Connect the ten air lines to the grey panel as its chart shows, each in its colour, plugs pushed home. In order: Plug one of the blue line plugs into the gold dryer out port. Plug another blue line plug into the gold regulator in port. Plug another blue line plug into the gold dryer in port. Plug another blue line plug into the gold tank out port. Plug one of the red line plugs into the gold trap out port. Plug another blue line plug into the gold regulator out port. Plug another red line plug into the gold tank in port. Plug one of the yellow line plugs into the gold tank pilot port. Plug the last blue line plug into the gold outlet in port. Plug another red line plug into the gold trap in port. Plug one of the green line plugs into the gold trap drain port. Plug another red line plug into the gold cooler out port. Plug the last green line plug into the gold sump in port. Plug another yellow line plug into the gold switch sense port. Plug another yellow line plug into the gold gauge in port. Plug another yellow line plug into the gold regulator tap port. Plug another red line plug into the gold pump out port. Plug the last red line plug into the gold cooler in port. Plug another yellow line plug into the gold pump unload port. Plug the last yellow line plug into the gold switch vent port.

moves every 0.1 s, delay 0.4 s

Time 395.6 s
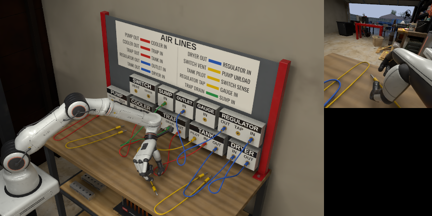C532 R495798567530584455442479421022t524536654i524597657m508562605r486557594l470555585e406707588

R500503499505524490500
R501505498506529489500
R501505498506529490500
R501507498506523493500
R501508498504515495500
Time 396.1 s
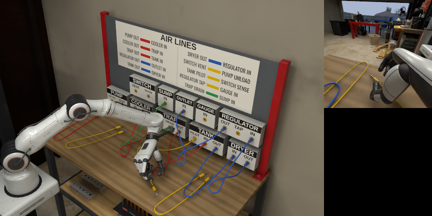C532 R495798566529583453432483429022t524536654i524597657m508562605r486557594l470555585e407709587

R500505499502507497500
R499501500501502499500
hold
hold
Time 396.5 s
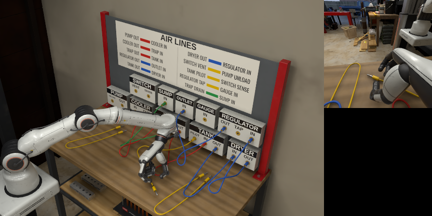C532 R496801566521584450409498458022t524536654i524597657m508562605r486557594l470555585e415722585

R496503494500501500500t500504500i500497499
R492508490500503500500t501506500i501494499
R492511490500504500500i501495500
R495511494500503499500i500496500
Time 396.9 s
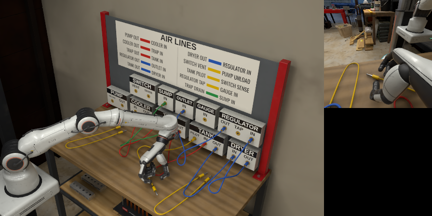C532 R496802566520584450408500462022t524536654i524597657m508562605r486557594l470555585e416724584

R496512497500502500500
R497512498t500501500i500498500
R499511499t499498500r500500499
R499509500t500501499i501495498m500500497r500500497l501500498
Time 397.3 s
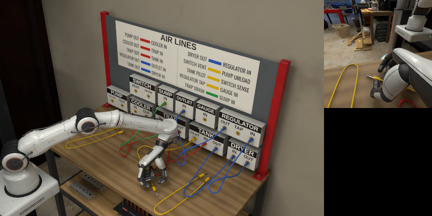C532 R494806563519584449406500465015t524541654i525593656m508562605r486557594l470555585e417724582

R499504500t500499500i500499499m500500501r500499500l501500500
Rt500503499i500497499m500500499r500500499l500500499
Rt499501501i499502501m500501502r500500501l500500501
Rm500501501
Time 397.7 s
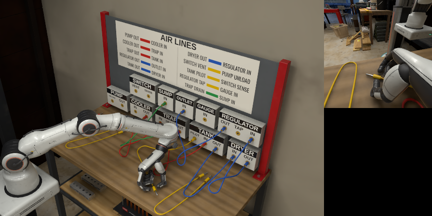C532 R493812562517584448406499467014t524541654i525591657m508562605r486557594l470555585e418726582

Rt499502501i500499501r500500501
Rt499504501i500496501
hold
Rt499504500i500495500
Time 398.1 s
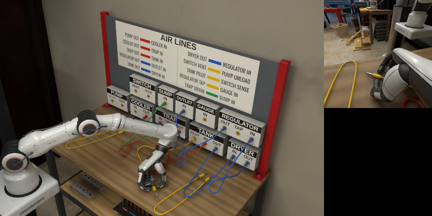C532 R493812562518584449406500467011t525543654i525589656m509562604r486557593l470555584e418727582

Ri501495500
Rt500503500i501495500
Ri500495500
Rt499503500i500495500
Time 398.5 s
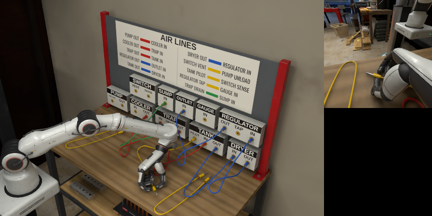C532 R493812562518584449406500467007t525546655i525587657m509562605r486557594l470555585e418726582

Rt499499500i500499500
Rt500505497i501494497m500500498r500500498l501500498
Rt500512495i502489494m500500495r500500496l501500496
Rt501515493i503486492r500500496
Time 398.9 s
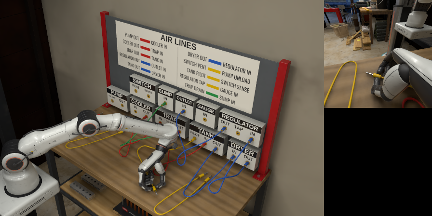C532 R493812562518584449406500467002t525548655i526582657m509562605r486557594l470555585e418726582

Rt501514494m500500495r500500496l501501496
Rt501514494i502487493m500500496r500500496l501501496
Rm500500496r500501496
Rm500500496r500501496l500501497
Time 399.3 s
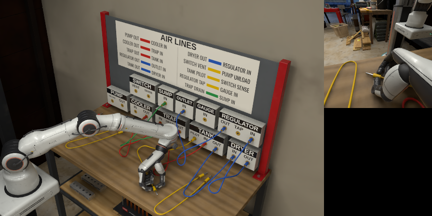C532 R493812562518584449406500467000t525549654i526580656m509562603r486557592l470555583e418727582

Rm500500496r500501496l500501497
R498499500m500500496r499501496l500501497
R498492502500500499500m500500496r499501497l500501497
R497483504500499498500
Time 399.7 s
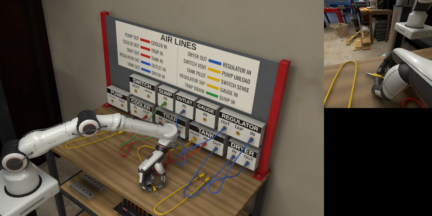C532 R493812562518584449406500467000t525550653i526579656m509562596r486557586l470557577e418727582

R497470509501497498500t501512495i502488494m500501497r500502498l500501498
R496462514502494498500t501508497i501492496m500502498l500501499
R495459520502490499500t501509497i502491496
R494459525502486500500t502511496i502489495r499502499
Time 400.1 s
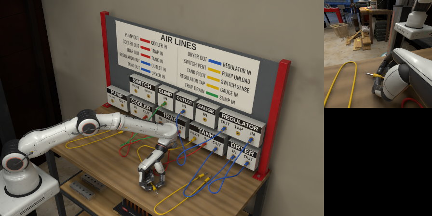C532 R493810562519584449406501467000t524550654i526579656m509562591r486558581l469558574e417726582

R495459530503482500500t502513495i503488494
R494459535503480500500t502514493i503486492
R493462537502478500500
R492464539502475501500
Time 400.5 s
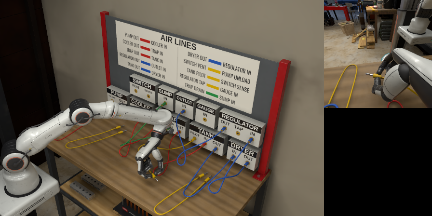C532 R492795570527585454411504455000t524550654i526580656m509564589r486560580l469559572e411713584

R491467540502475501500i501487493
R490470540502475501500
R490473540502475501500
R489476540501475501500
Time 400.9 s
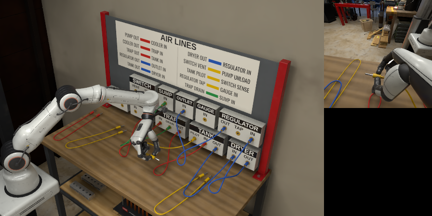C532 R490778586539587469430506429000t524551654i528579656m509564589r485561579l469559572e398697587

R488479540501475501500
R486481541500475501500
R484483541500474501500
R483487542500474501500
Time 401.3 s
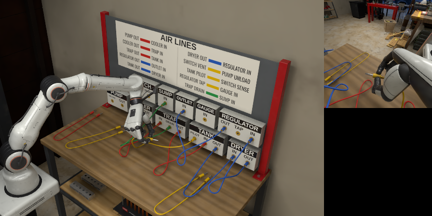C532 R487767602546588486458508410000t524551654i527579656m509564589r485561579l469559572e384686589

R483488544499474501500
R482490545499475501500
R481492547499475501500
R481495548499475501500
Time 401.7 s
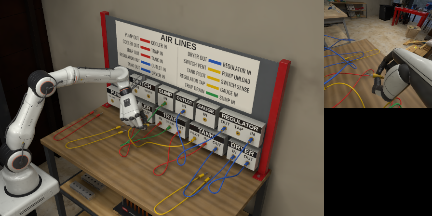C532 R481759624546589506500507400000t524551654i527579656m509564589r485561579l469559572e372679588

R483497550499476500500
R485499549499478499500
R489501548499481499500
R495503545500484499500
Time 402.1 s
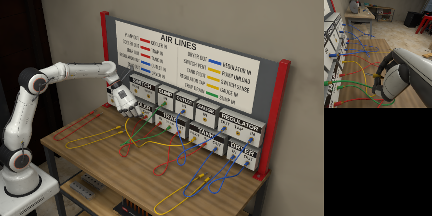C532 R474755642540590518532504406000t524551654i527579656m509564589r485561579l469559572e364675587

R505506541501488499500
R512507536502491499500
R515506525502495499500
R514503515t503514493
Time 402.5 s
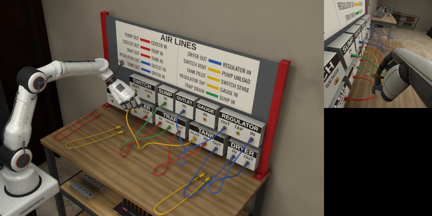C532 R467756668532590528564501423000t524551654i527579656m509564589r485561579l469559572e361675590

R509501506
Rt504512494i501489494
Rt503511495i500490496
R500499498t503506497i500495498r500501499l500500499
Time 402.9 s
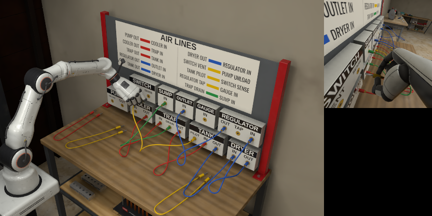C532 R471759682530590532572500431000t524551654i527579656m509564589r485561579l469559572e365680598

Rt502506497
Rl501500500
R501499499
hold
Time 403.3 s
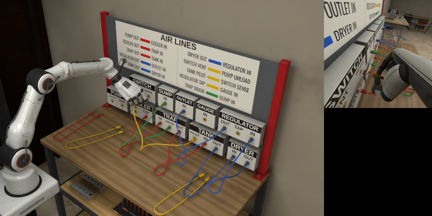C532 R472759683530590532572501431000t525550654i526579656m509564589r485561579l469559572e367682600

hold
R500499498
hold
hold
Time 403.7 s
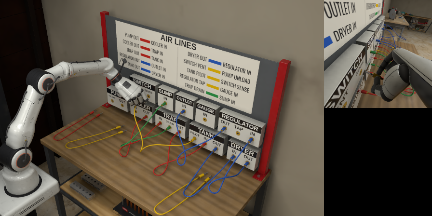C532 R473759683530590533572501431000t526550654i526579657m509564589r486562579l469559572e367682600

hold
R502500502500498500500
R505502505499496501500
R507502506498495502500
R506500505497494502500
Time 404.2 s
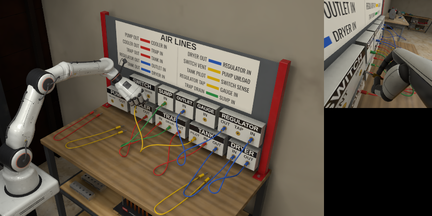C532 R473759683530590533572501431000t526550654i526579657m509564589r486562579l469559572e367682599

R505499505
R504499504500498501500
R502499503
Rt501507497i502493496
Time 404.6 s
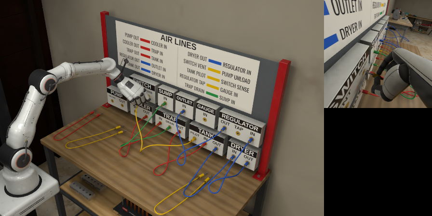C532 R475760685527591532576501435000t526550654i526579657m509564589r486562579l469559572e369683601

Rt501508496i502491495
Rt501510495i502490494
Rt502511495i502488494
Rt502513494i502486492
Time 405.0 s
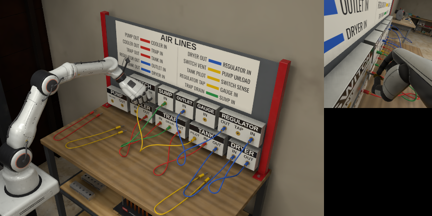C532 R476760687524592532578501438000t525551654i526580657m509564589r486562579l469559572e370685602

R501496502
R502494505t502515493i503485492
R504495507
R505497507
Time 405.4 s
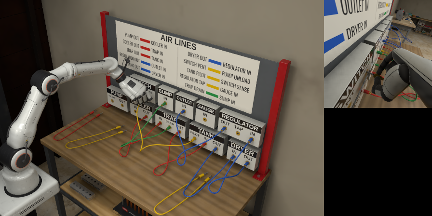C532 R476760687524592532578501438000t525551654i527580657m509564589r486562579l469559572e370685602

R504498506
R502498504
R501499502
hold
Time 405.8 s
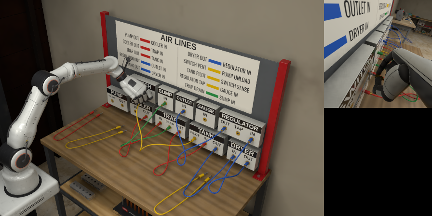C532 R477760688524592532578501437000t522551654i527580657m509564589r486562579l469559572e371686603

Rt506514494
hold
R500498501
R495499494
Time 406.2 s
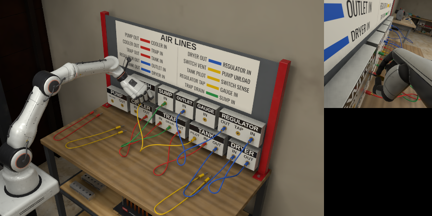C532 R478760689524592532578501437000t522552654i527579657m509564589r486562579l469559572e372687604

R491500488
R493499492501500499500
R499497500501499499500
R501498504
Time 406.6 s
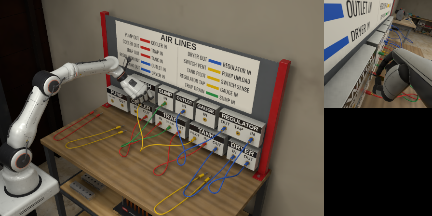C532 R478760689524591532578501438000t523551654i528579657m509564589r486562579l469559572e371687604

R502499503500499500500t505511495i501489494
R503498503t504506497i499493496
R504498503
R502499502t504507497
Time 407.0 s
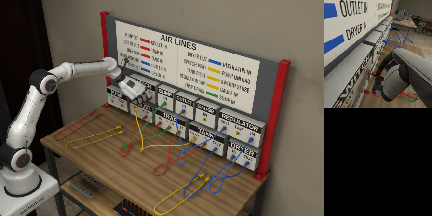C532 R476760687525591534579501438000t524551654i528579657m509564589r486562579l469559572e369684601

Ri501494497
Rt502508497
Rt502510496i501492496
Rt502507497i501494497
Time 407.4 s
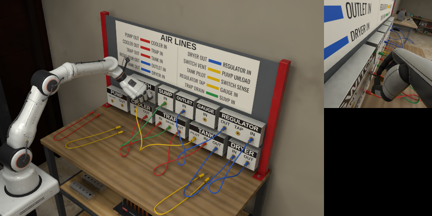C532 R478760689525591534579501439000t525550655i526579657m509564589r486562579l469559572e370685602

hold
hold
R498499496
R496500494
R498503495499500501500
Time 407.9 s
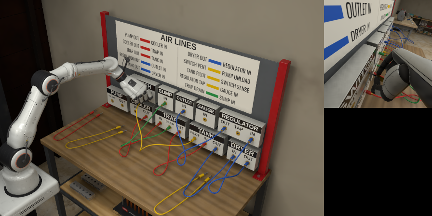C532 R477759689525591534579501439000t526550655i526579657m509564589r486562579l469559572e370685602

R501506497t501509496i501493496
R502505499499501501500t501508497
R502501500t501507497i501494497
R503499503
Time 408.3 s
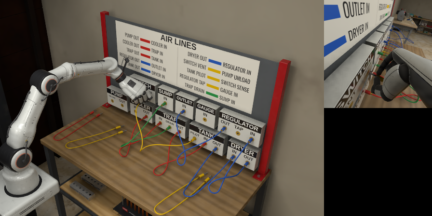C532 R477760688525591534579501439000t526550655i526579657m509564589r486562579l469559572e370684601

R504498504
hold
Rt502508496i501493496
Rt502510495i502491495
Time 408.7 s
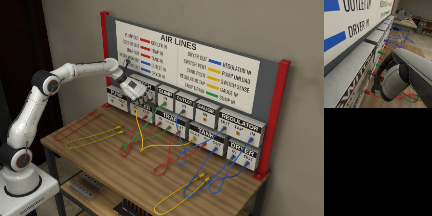C532 R478762688524592532579501439000t526550655i526579657m509564589r486562579l469559572e371686602

R500499500t502509496i502492496
Rt501507497i501494497
hold
R499498500
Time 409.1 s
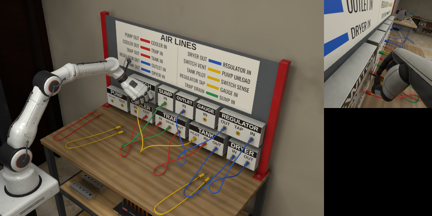C532 R478761689524592532579501438000t525550655i526579657m509564589r486562579l469559572e372687604

R500494501
R500490503
R502493505
R504497505
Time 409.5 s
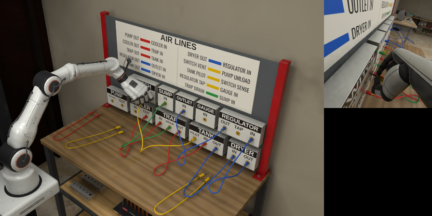C532 R479761689524591532579501439000t525550655i526579657m509564589r486562579l469559572e372687604

hold
R502500500t502508496i502493496
R501500500t503509496i502491495
Rt503511495i502490495
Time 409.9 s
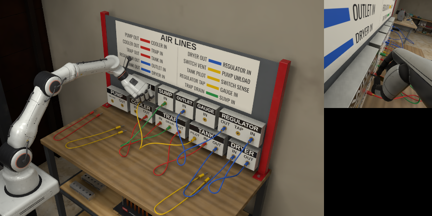C532 R479759691524592532579501438000t525551655i526579657m509564589r486562579l469559572e372688605

Rt503512494i502489494
Rt503514494i502487493
Rt503515493i502486492
Rt503518491i503484490
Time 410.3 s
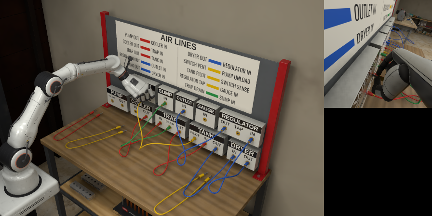C532 R480759691524592532579501438000t525550654i526579657m509564589r486562579l469559572e373689605

Rt504520490i504482489
Rt504521490i504481489
R502499502
R503498504
R505499506
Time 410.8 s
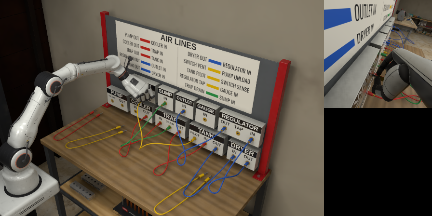C532 R480759691524592532579501438000t524551655i526579657m509564589r486562579l469559572e373689605

R506499507
R505500506
R506499506
R504500504
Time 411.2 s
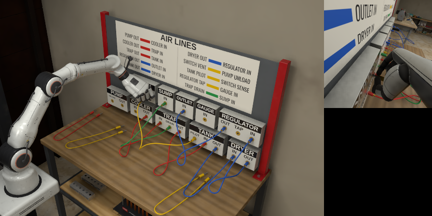C532 R480759692524592532579501438000t524551655i526579657m509564589r486562579l469559572e373689606

Rt504519490
hold
R503500502500499500500
hold
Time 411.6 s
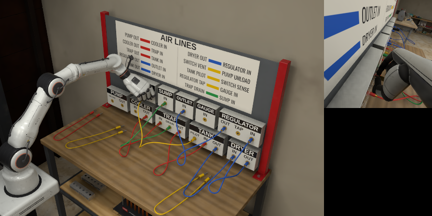C532 R481759694524592532579501438000t522552654i526579657m509564589r486562579l469559572e375692608

hold
R502500501t503514493i503486492
R501499499t501504498i501496498
Rt500499500i500501500l500500501
R501499499t500498500l500500501
Rt500498500i499502500l501500500
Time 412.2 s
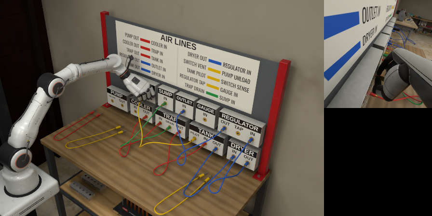C532 R482759694524592532579501438000t522552654i526579657m509564589r486562579l469559572e375691608

Rt500498500i499503500l501500500
Rt501494501i499509500m500499503r500499502l501499502
Rt502492501i499511500m500498509r500497506l501497504
R499500497501501499500t501496500i499508500m500498510r500498504l501497505
R496500493503502498500t501497500i499507500m500499510r500496506l501498507
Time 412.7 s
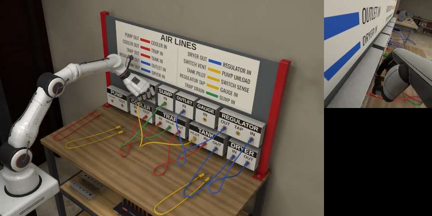C532 R482759694524592532579501439002t522549654i526580657m509564589r486562579l468559572e375691607

R492500491504503497500t501499499i500503500m500500507r500496505l501499506
R491500489504503496500t501500500i500499500m500500505r500497505l501500505
R492501490503503497500m500500503r500500503
R493501490r500500503l501500503
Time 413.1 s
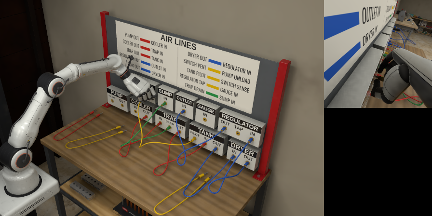C532 R482759694525591533579501438012t524543655i525590656m509562597r486559584l469557576e374691607

R494500492
R497499495500500500500r500501502
Rr500501502
Rr500501502
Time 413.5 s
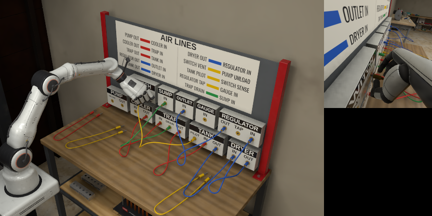C532 R479759690531588537576501435013t524542655i525591656m509561604r486556590l470556582e370685603

hold
R498500498t500501500i500499500
R495501495t500506498i501494498m500500499r500501498l500500498
R494501494t500501500i500499500m500500501r500501500l500499500
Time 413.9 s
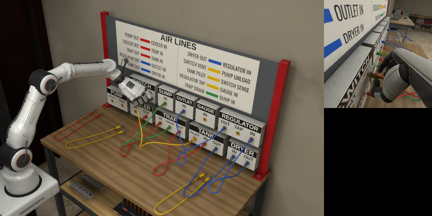C532 R478759688531588537576501435012t525543655i525591656m509561605r486556592l470556584e369684601

Rt501506498i501494498m500500498r500501498l500500498
R499500498t500499501i500501501m500501501r500500501l500500501
Rt500501499i500497499m500501500r500499500l500501500
Rt499497501i499502501m500500502r500499502l501500501
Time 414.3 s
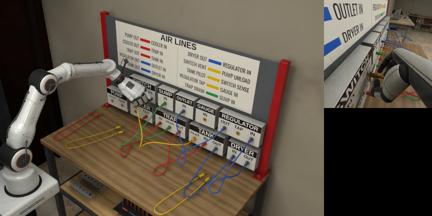C532 R477760687531588537576501435010t525544654i525589656m509561604r486557593l470556584e368683600

Rr500500501
Rt500502501i500499501
Rt500505501i500496501
Rt500505500
